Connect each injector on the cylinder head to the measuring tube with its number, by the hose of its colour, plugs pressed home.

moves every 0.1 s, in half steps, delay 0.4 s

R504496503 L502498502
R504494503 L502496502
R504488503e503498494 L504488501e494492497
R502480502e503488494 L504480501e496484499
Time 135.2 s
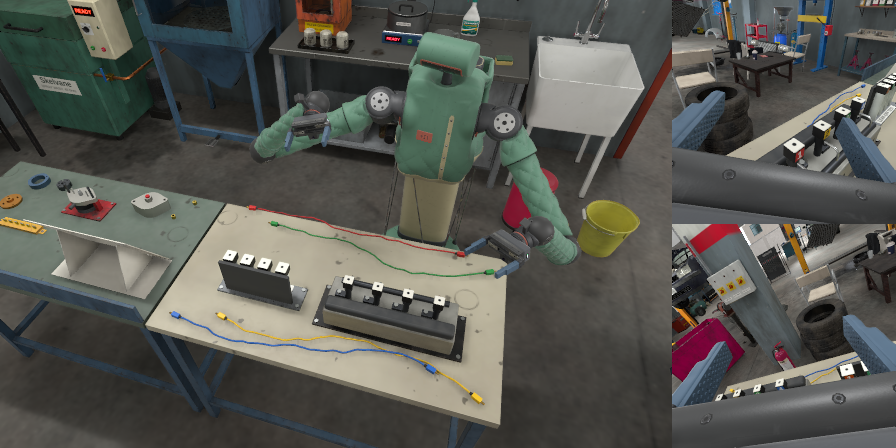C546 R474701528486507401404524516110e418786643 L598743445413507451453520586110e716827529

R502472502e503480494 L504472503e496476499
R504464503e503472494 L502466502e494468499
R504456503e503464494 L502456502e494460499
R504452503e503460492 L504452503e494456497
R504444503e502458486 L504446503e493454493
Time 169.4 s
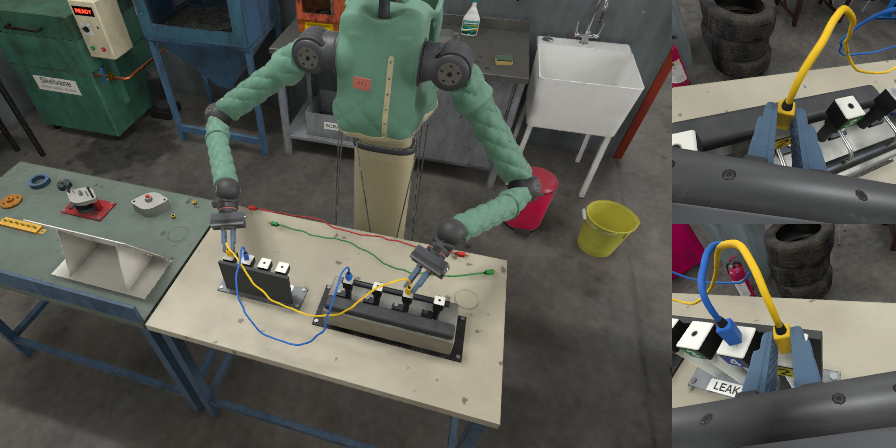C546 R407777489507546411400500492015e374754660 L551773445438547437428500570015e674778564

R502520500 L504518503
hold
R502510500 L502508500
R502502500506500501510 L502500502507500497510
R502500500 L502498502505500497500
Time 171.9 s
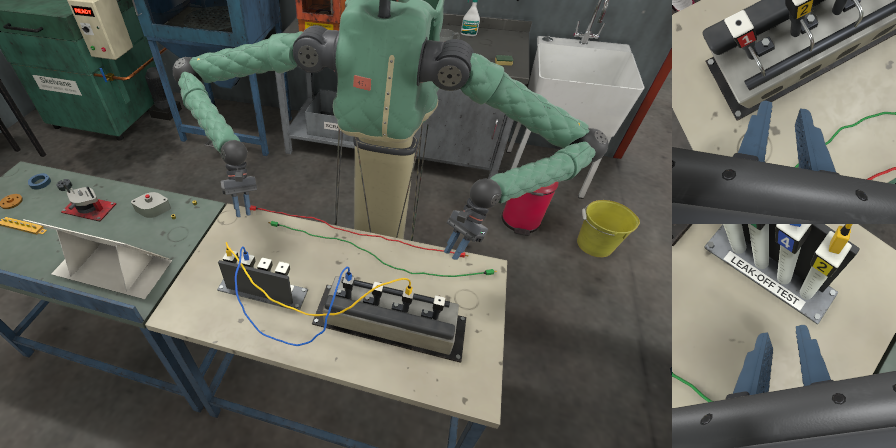C546 R418772528507586450417477449025e352707664 L590766474466588466449513585025e716721560

R525524546524482518500 L558522533514510472500
R526526544524482518500 L558524533514510472500
R524526544526484518500 L558526533515510470500
R522528544524484518500 L554528530514510472500
R522532542523482520500 L554534530514512472500
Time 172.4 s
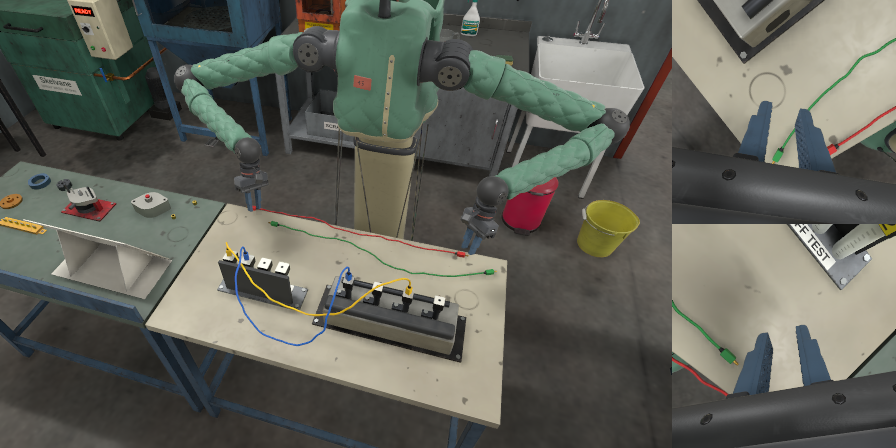C546 R424777540498595469430477433025e353716660 L605772482486597480461513591025e721703557

R520534541525482520500 L554540530514512472500
R518538539526484518500 L550546530514510472500
R517544535524484518500 L544554527512510472500
R517550533523482520500 L543564525512510472500
R512554528524484518500e515534452 L533570521512510473500
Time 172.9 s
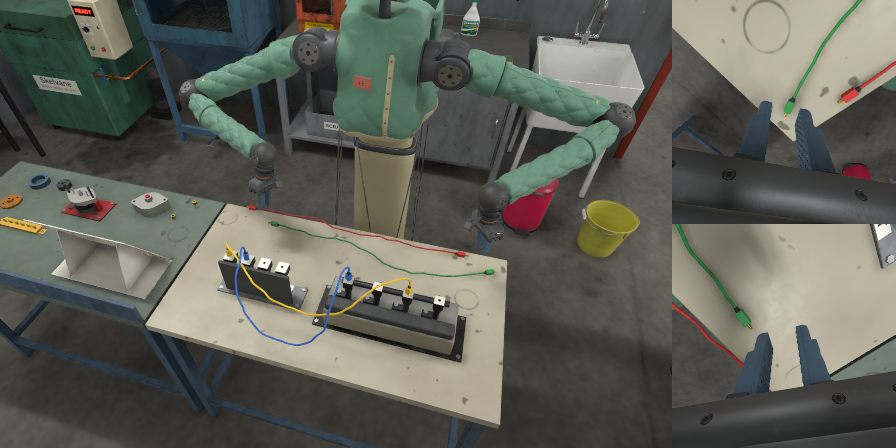C546 R431787553482598492448484416025e358730652 L622782491514599495475508597025e721702556

R508558526522486515500e505512442 L524572516511508477500
R504552517516488513500e500502445 L513560508506506485500
R502536510511492508500e500500460 L505536505503502492500
R499518506505496505500e500500476 L501516504
hold
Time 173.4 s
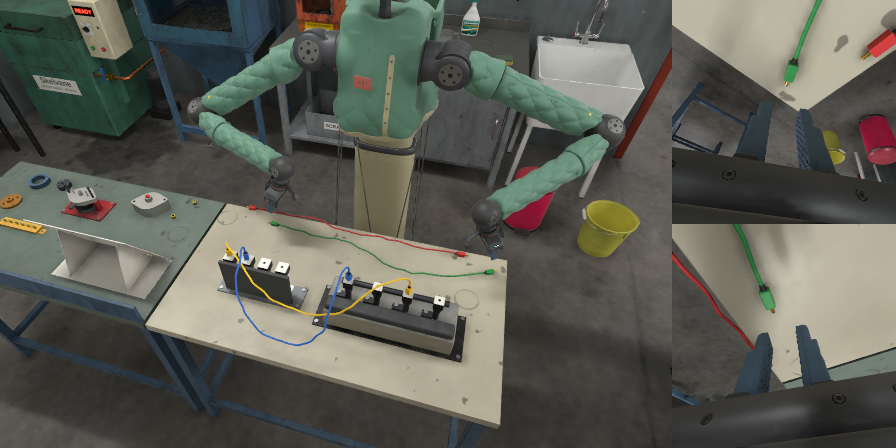C546 R435800560467594508463495407025e362740641 L632799496536593504485502599025e716718557

L497496504
R499498504
hold
L500498502
R498500502
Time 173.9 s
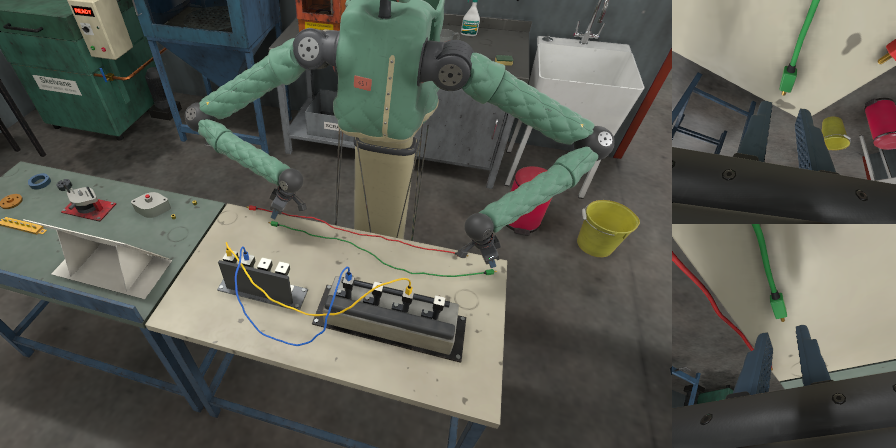C546 R435807561461591513468500405025e362740636 L633806496541591506486500599025e714723557

R496502501 L498498502
hold
hold
R497510504 L500508502
R497522506500502500500 L502524502500500498500
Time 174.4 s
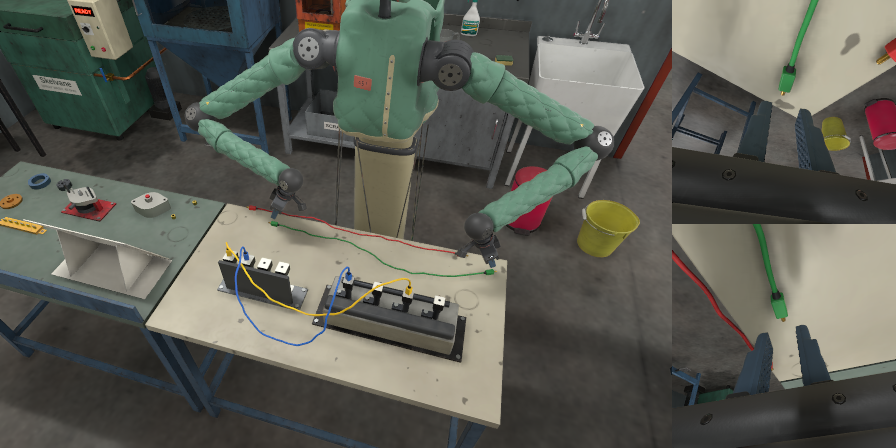C546 R435807561461591513468500405025e362740636 L633806497541591506486500599025e714723557

R497538506500504498500 L506540503
R495548505 L506548503498500500500
R495544505500502500500 L506544503
R495530505 L503532505
R495522503 L503522505
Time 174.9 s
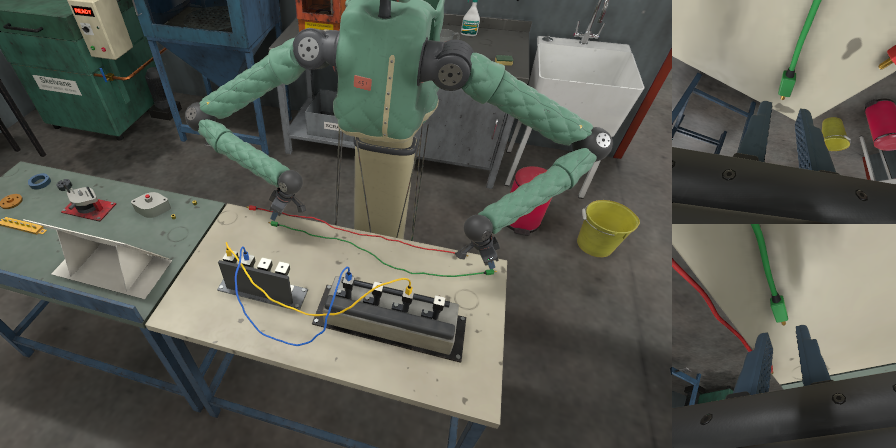C546 R434811562461591514467500406025e363741637 L633810496541591506486499599025e713726558

R497514504 L504512503
R499508504 L502506502
hold
hold
R498498500500500500475 L500496502500498500475
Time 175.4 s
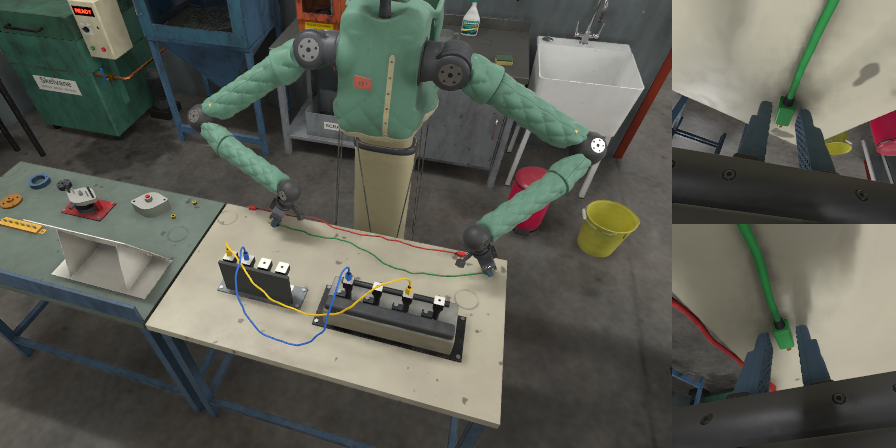C546 R433821563462591514465500406025e364743638 L635821497541591506486500599025e712730559

hold
R500498502
hold
R500494502498500498500 L498494502
R500480498495502495500 L494480501497500504500
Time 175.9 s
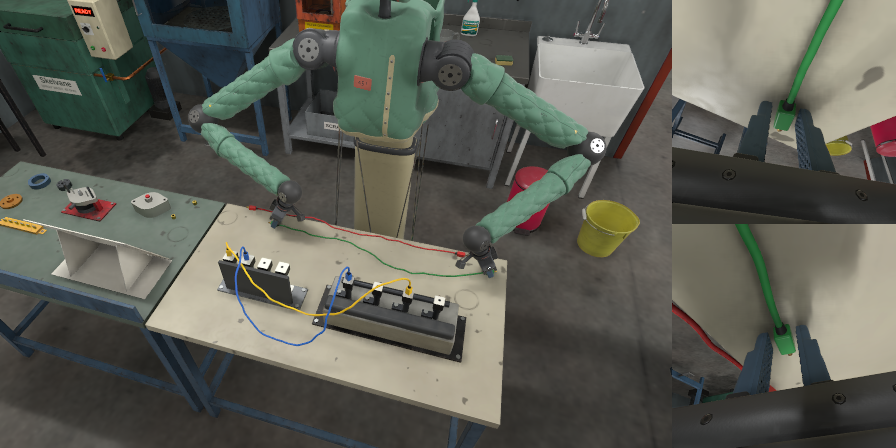C546 R433821562462591514465500406015e364743638 L635821497541591506485500599015e712730559

R501462492489506492500 L486462498495498509500
R503438482484512485500 L475440494491494517500e514470500
R502420474479514481500 L465420491491492523500e518460501
R502416470475516480500 L457412488488492527500
R503418466475516478500 L452412485488492528500
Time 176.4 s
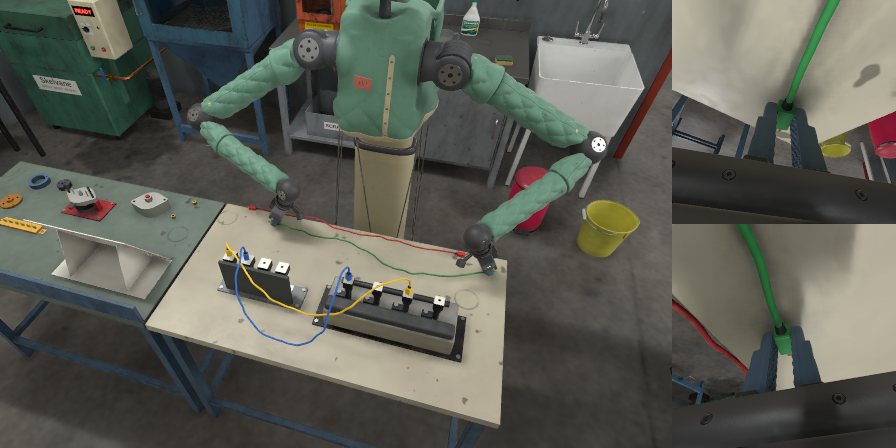C546 R434815561467594510462497408015e362740639 L633816496537593504484502599015e713727559

R504420460473516478500 L444412481487492530500
R505426456473516478500 L438416479487492532500
R505434454475516478500 L433422478485492532500
R503438452475516478500 L429428477485490532500
R504442448473516478500 L425436475487490532500
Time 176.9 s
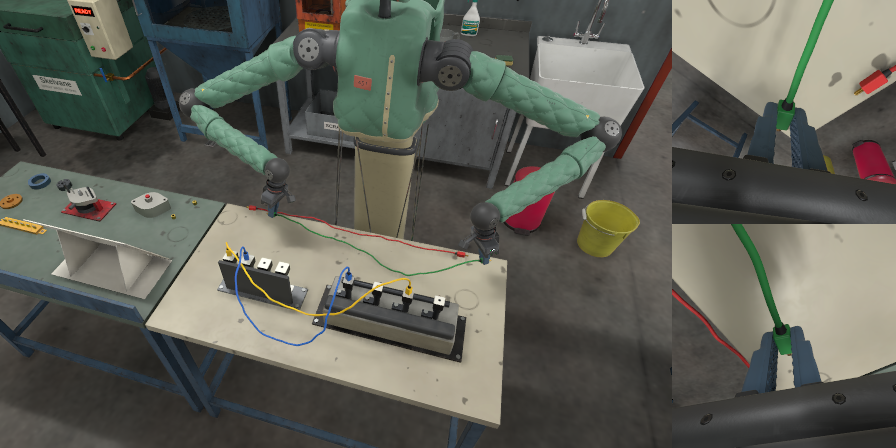C546 R435795552484599493448486415015e356727645 L621795492514599496476508597015e718712558

R504446446473516478500 L419440474487490532500
R504452444473516478500 L415448473485492532500e472580500
R505458442473516478500 L413454473485492532500
R503464440473516478500 L409460470485490530500
R504468436473516478500 L403464469485490530500
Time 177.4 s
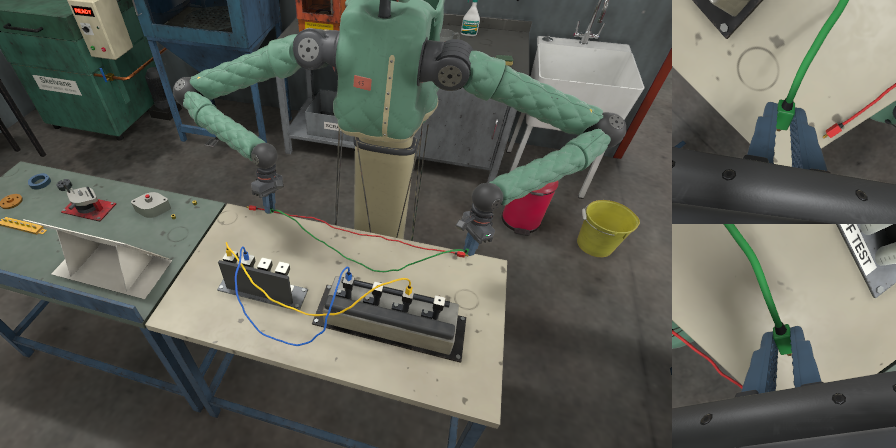C546 R436779538502596471433480429015e353718649 L601776484485597483464511593015e718714557

R504474434475516478500 L403472469485492530500
R502474430473516478500 L400476469485492532500
R502478430473516478500 L400478467485492532500
R502480432473516478500e516542486 L400478465485490532500
R501482429473516478500 L404482463485490530500
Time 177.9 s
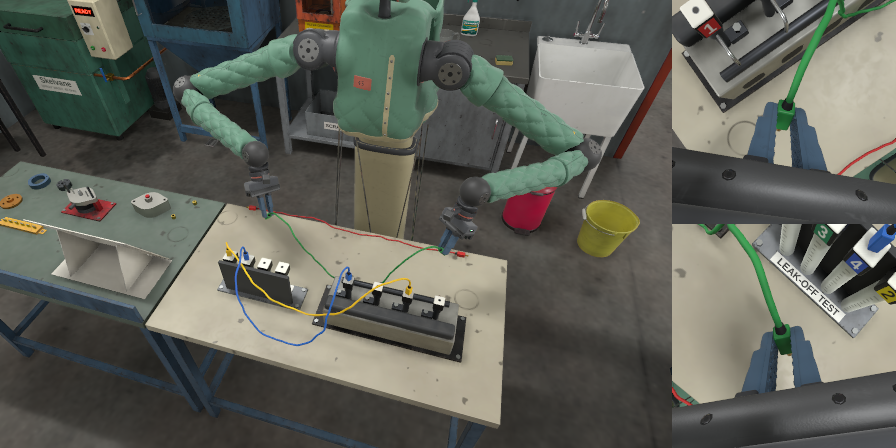C546 R437770520515584448418480446015e354720649 L575766475461586468453511588015e705740555

R501484429473516480500 L407486462485490530500
R501490429473516480500 L409490458485492532500
R497496429473518478500 L416496455485492532500
R495504428475516478500 L428506453485490530500
R494512432475516480500e556588480 L440516455488490528500
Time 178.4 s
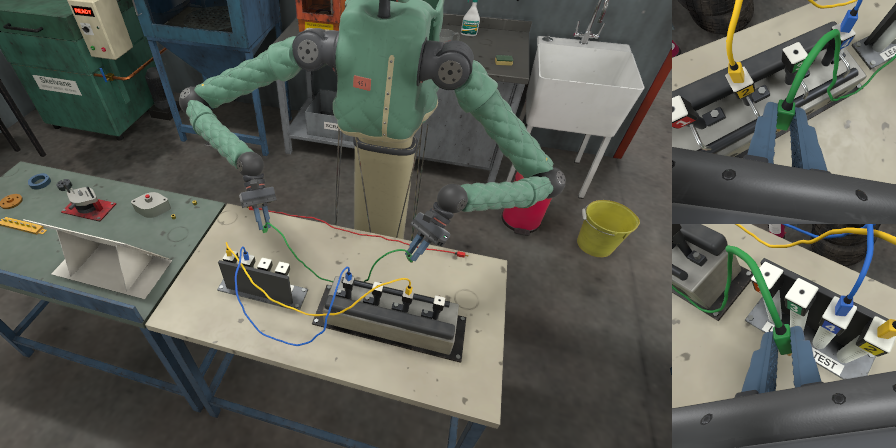C546 R437765499521565427408488463015e358732646 L548762465442567454443507582015e682766553

R493516450482512487500e551572485 L465520464491494519500
R497516467487508492500e548564491 L483518475494496511500
R500508486e531542495 L498508490497498506500
L504502501
R504498503
